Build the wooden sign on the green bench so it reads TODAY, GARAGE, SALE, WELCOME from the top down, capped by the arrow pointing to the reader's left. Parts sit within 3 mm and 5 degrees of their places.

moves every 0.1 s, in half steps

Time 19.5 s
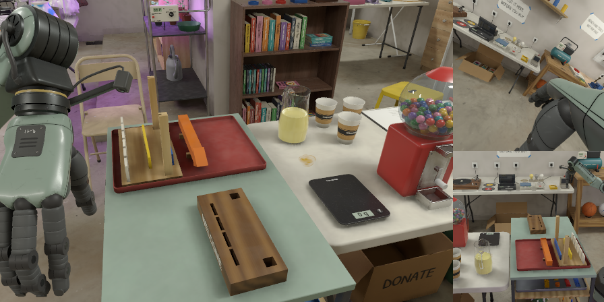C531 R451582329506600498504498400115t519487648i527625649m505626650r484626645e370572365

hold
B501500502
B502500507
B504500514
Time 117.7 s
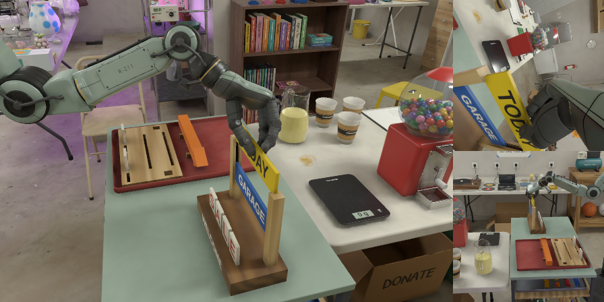C531 R517593407519580444594501534002t520543648i528564650m506564650r484559646e397568417

hold
hold
hold
R502514500
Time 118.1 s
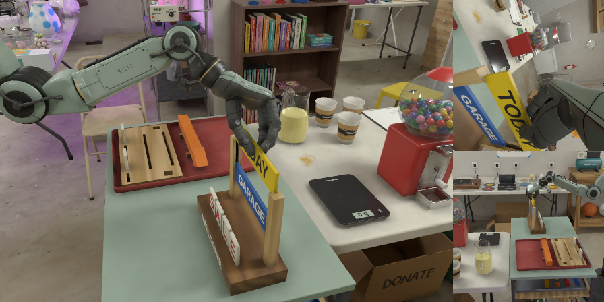C531 R518593407520580444594501534002t520543648i528564650m506564650r484559646e397568417

R502530498
R500546498498500500500
R498552500
R498550500
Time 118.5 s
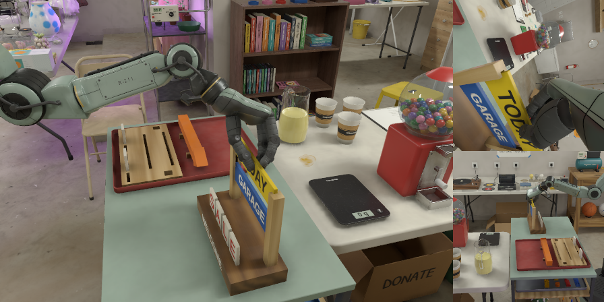C531 R517603407519580443594502534002t520543648i528564650m506564650r484559646e396570417

R500540500
R500526500
R498516500
hold
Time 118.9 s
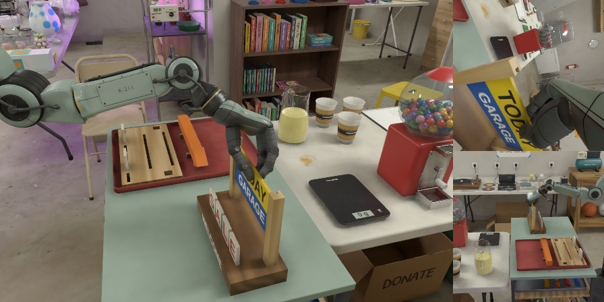C531 R517609407519580443594502534002t520543648i528564650m506564650r484559646e395570417

R500502500
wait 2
Rt501514496i499492497m500493497
R500500500t500505499i500497499m500498499
Rt500499500i500501500m500501500
Rr500501500
R500498500i500501500m500501500r500502500
Rt500500499i500501500m500501500
Rt500498500i500503500m500503500r500504500
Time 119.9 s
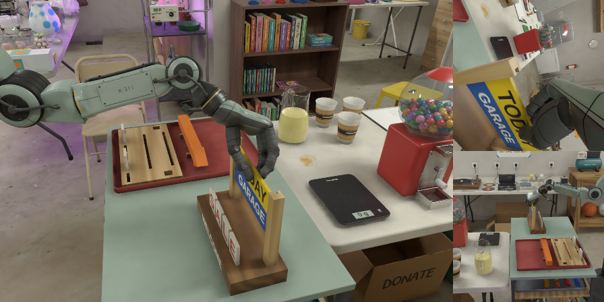C531 R517608407519580443594502534006t520540649i528566650m506566650r484560645e395570417

R500496500t500493500i500508500m500508500r500509500
R500490500t500490500i500511500m500512499r500511500
R500482500t500489500i500513500m500513499r500515500
R498464502t500489500i500512500m500513500r500517500
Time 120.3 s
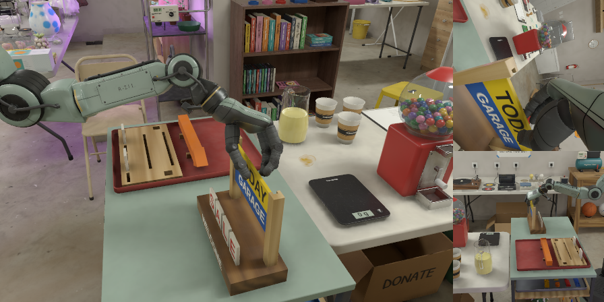C531 R517607407519580443594502534024t520533648i528576650m506575650r484570645e395570417

R496452509504500501500t500489500i500512500m500512500r500512500
R487468539513500506500t500489500i500511500m499511500r500515500
R476494571524502508500t500489500i500511500m499511500r500513500
R469514589528502509500t500489500i500511500m500511500r500514500
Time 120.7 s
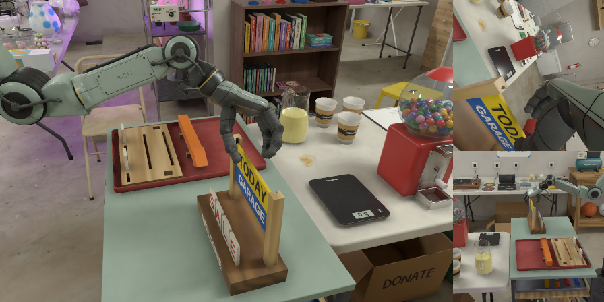C531 R515600413517584449594501534052t520519648i528591650m505591650r484589645e395570418

R468524591530502511500t500493500
R468528591532502510500t500497500
R467530589532502510500t500501500m500501500
R467532587532500510500
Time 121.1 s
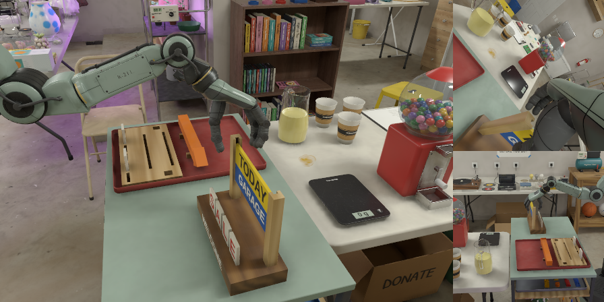C531 R507607437509596473594500533069t520511648i528600650m505600650r484600645e393571422

R465530588532500510500
R464530590532502510500
R464530590532502510500
R461532586530502511500
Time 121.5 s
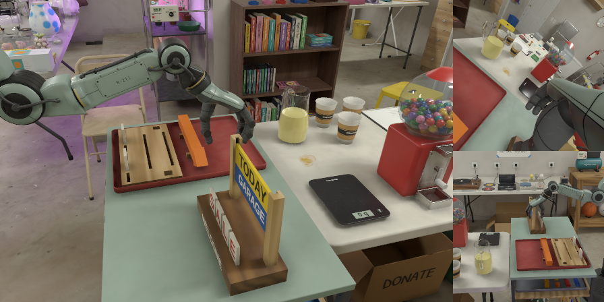C531 R498614458501600497595500532068t520513648i528600650m505600650r484600645e389573424

R461530586530500511500
R459530587532500508500
R457532585532502508500
R454532584532502510500
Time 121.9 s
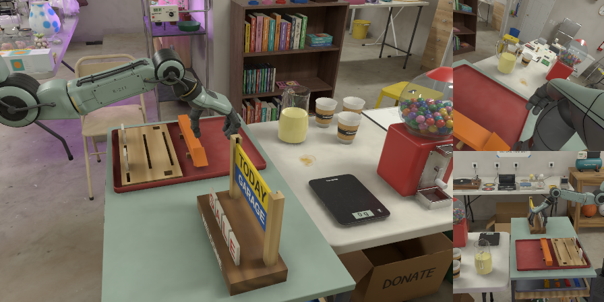C531 R489621478494598520595500531068t520513648i528600650m505600650r484600645e384576426

R454530584532502510500
R454532584532502508500
R454532584532502508500
R452532584532500510500
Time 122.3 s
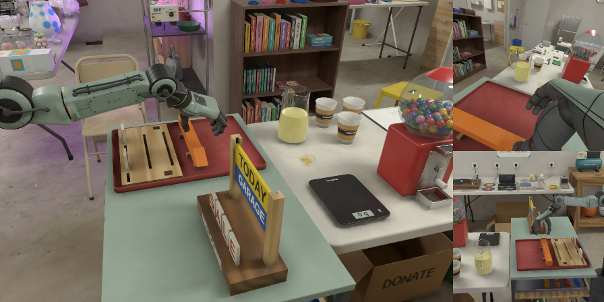C531 R478627498487590542595500530068t520513648i528600650m505600650r484600645e379578428

R456532579530500509500
R468532559521502506500
R480530534513502504500
R491520516
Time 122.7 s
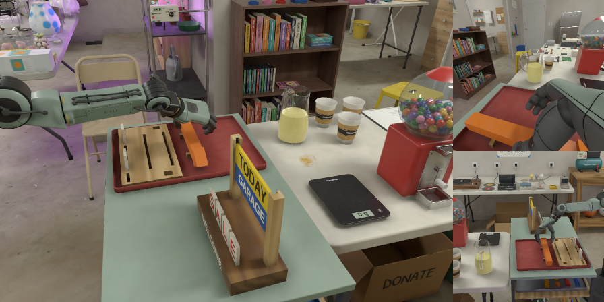C531 R471634512482581556596500529068t520513648i528600650m505600650r484600645e376579430

hold
R500500500502500500500
hold
hold
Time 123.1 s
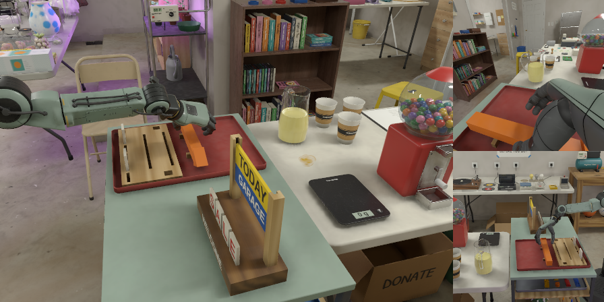C531 R470635513482580558596500529068t520513648i528600650m505600650r484600645e376579430

hold
R500524500t500504500i499496500m500497500r500496500
R500546500t500506500i499495500m500495500r500495500
R500552500i500495500r500495500
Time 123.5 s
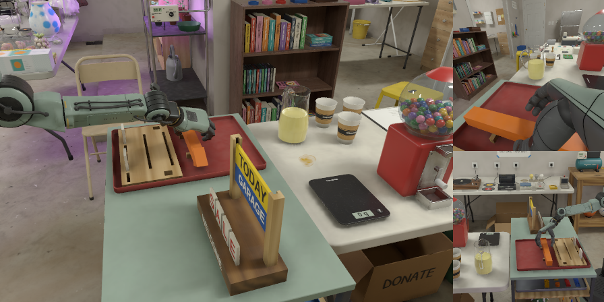C531 R470641513482580558595500530060t520517648i527596650m505596650r484596645e377578430

R502544500t500504500i500495500m500495500r500495500
R500526500t500504500i500495500m500495500r500495500
Ri500495500m500495500r500495500
Rt500504500i500495500m500495500r500495500
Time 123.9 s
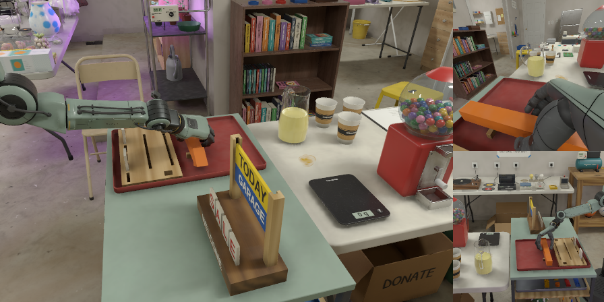C531 R470646513482580558596500529050t520521648i527590650m505590650r484590646e379577431

Rt500503500i500495500m500495500r500495500
R500500500t500504500i500495500m500495500r500495500
Rt500504500i500495500m500495500r500495500
Rt500504500i500495500m500495500r500495500
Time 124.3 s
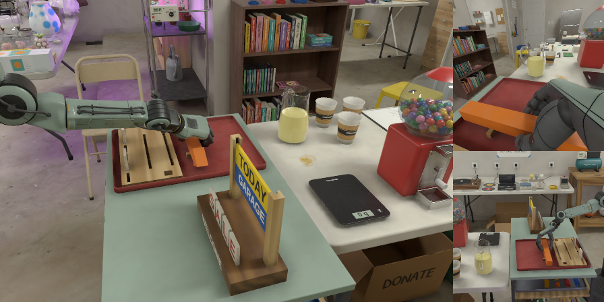C531 R470646513482580558596500529039t520525648i527584650m505584650r484584645e379577431

Rt500504500i500495500m500495500r500495500
Rt499504500i500495500m500495500r500495500
Rt499504500i500495500m500495500r500495500
Rt500501500i500499500m499500500r500495500
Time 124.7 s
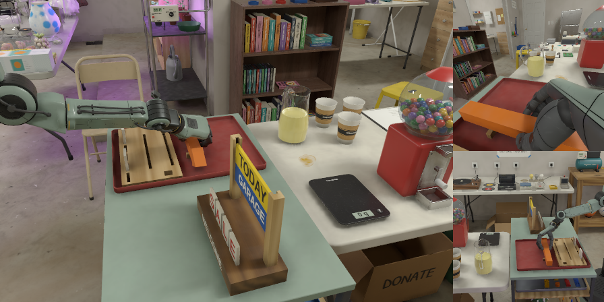C531 R470646513482580558596500529033t520527649i527579650m505579650r484578646e379577431

Rt501510498i500495499m500499499r500498499
Rt502521495i500491497m500496498r500497499
Rt502527493i500487496m501494498r500496499
R500494500r500497499
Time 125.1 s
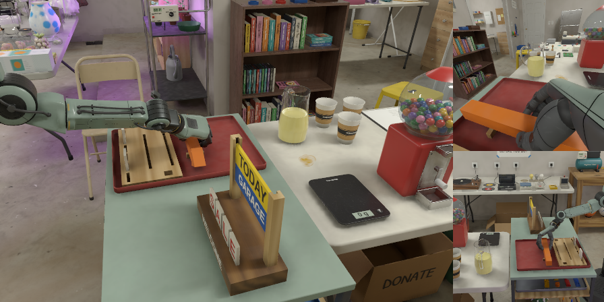C531 R470646513482580557596500530030t520530648i527579650m505579649r483578646e379577431

R500488500t501526493i500485496m500492498r501496499
R500480500t501525493
R500474500
R500468500r500496499
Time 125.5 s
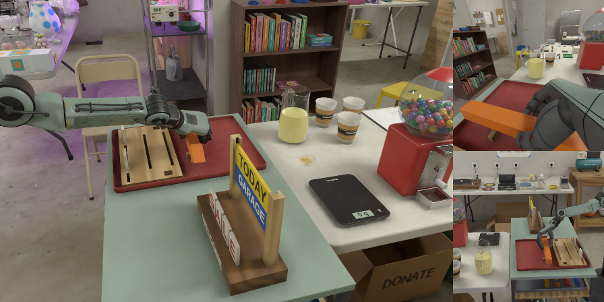C531 R470642513482580557596500529030t520529649i528579650m505579650r484578646e377578431

R500468500
R502478500
hold
hold
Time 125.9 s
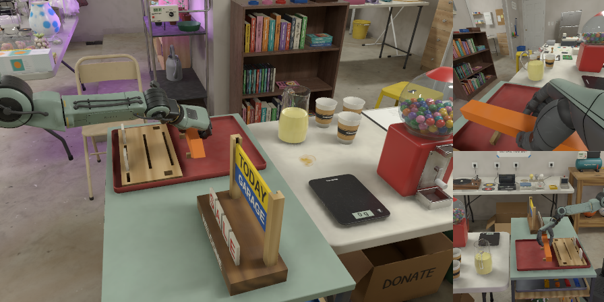C531 R470638513482580557596500529030t520529649i528579650m505579650r484578646e377578430

hold
R498496498500508500500
R496494499498518500500
R492496499496526501500
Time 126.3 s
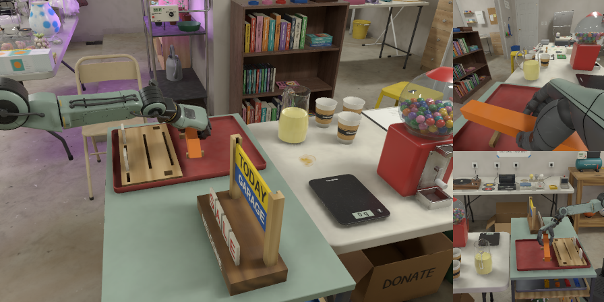C531 R470638512486580558597500523030t520529649i528579650m505579650r484578646e374580430

R494494501496530501500
R492494501496534501500
R494494499496534501500
R494496499496534501500
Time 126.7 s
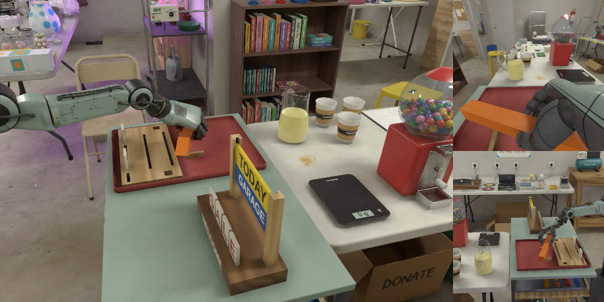C531 R469637512500582557600502498030t521529649i528579650m505579650r484578646e367582430

R494496501496534501500
R492498501496534501500
R494502501496534501500
R494504501496534501500
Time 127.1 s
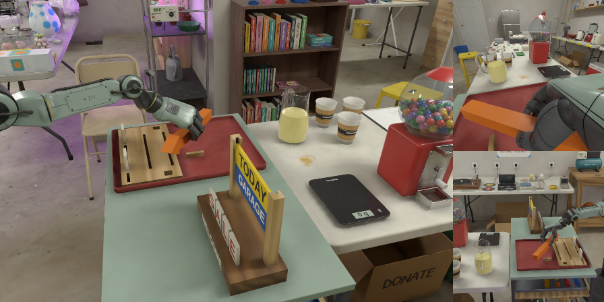C531 R469636512514583553596502472030t521529649i528579650m505578650r484578646e364582433

R494506501494536501500
R494506501494536501500
R494504503496534501500
R494504503496534501500
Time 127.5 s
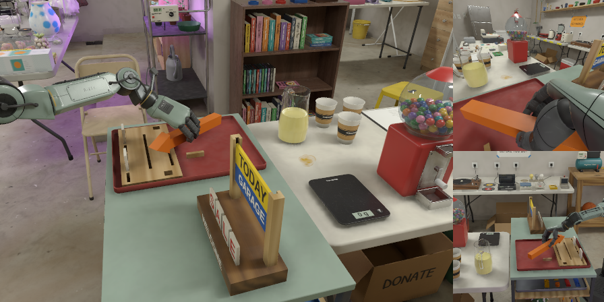C531 R468638512527585545585501447030t521529649i528579650m505578650r484578646e364581439

R494506503494534501500
R494506503494534503500
R496506501496532503500
R496516501496522501500
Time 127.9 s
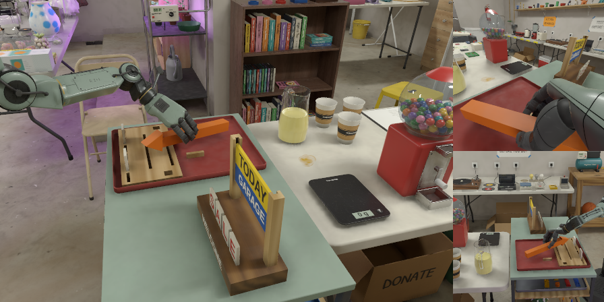C531 R467640512538586533567499426030t521529649i528579650m505578650r484578646e368576448

R496526501498512500500
R498526500
R500518500
R500510498
